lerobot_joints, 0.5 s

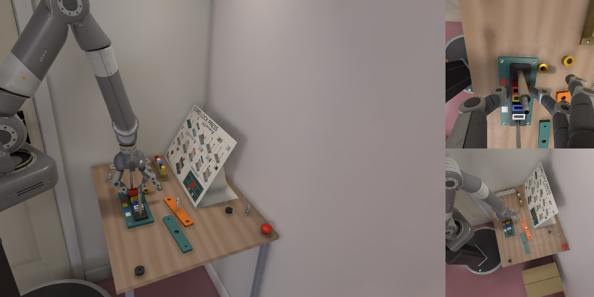R joints 14 29 -6 138 12 14 -7, 403 -121 846, 4 -1 -100, 86 -51 4, 27, tips 0 -26 176, 30 98 175, 0 25 177, -30 98 175. Torso joints 789. Base. Camera -228 -884 1543, 77 45 -46, 54 -84 9
{"j1.pos": 14.3, "j2.pos": 28.9, "j3.pos": -5.8, "j4.pos": 137.5, "j5.pos": 12.1, "j6.pos": 13.7, "j7.pos": -7.2, "grip.pos": 18, "thumb_x.pos": 0.0, "thumb_y.pos": -25.7, "thumb_z.pos": 175.6, "index_x.pos": 30.3, "index_y.pos": 98.2, "index_z.pos": 175.3, "middle_x.pos": 0.0, "middle_y.pos": 24.8, "middle_z.pos": 177.4, "ring_x.pos": -30.3, "ring_y.pos": 98.4, "ring_z.pos": 175.2, "t1.pos": 788.7, "forward.pos": 0.0, "left.pos": 0.0, "turn_left.pos": 0.0}

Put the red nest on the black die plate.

{"j1.pos": 15.0, "j2.pos": 29.2, "j3.pos": -5.4, "j4.pos": 137.7, "j5.pos": 12.4, "j6.pos": 12.5, "j7.pos": -7.3, "grip.pos": 8, "thumb_x.pos": 0.0, "thumb_y.pos": -14.8, "thumb_z.pos": 172.2, "index_x.pos": 30.3, "index_y.pos": 97.8, "index_z.pos": 175.5, "middle_x.pos": 0.0, "middle_y.pos": 8.6, "middle_z.pos": 172.0, "ring_x.pos": -30.3, "ring_y.pos": 98.0, "ring_z.pos": 175.3, "t1.pos": 788.7, "forward.pos": 0.0, "left.pos": 0.0, "turn_left.pos": 0.0}
